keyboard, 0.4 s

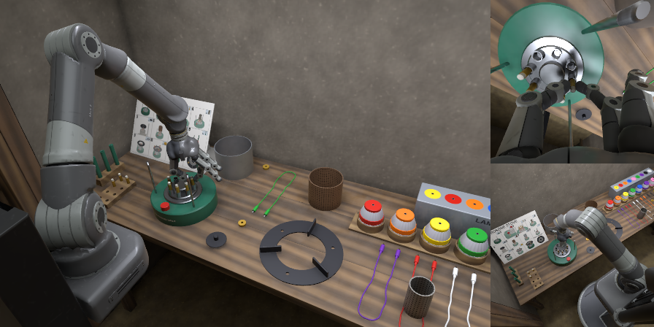R -266 836 1097, 6 100 1, 99 -6 11, 7, tips 0 -15 175, 30 106 172, 0 15 177, -30 100 174. Base. Camera 1764, -5 58 81, 100 8 0

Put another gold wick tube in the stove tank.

> f1 z5 thumb 0 -10 2 index 0 -1 1 middle 0 12 4
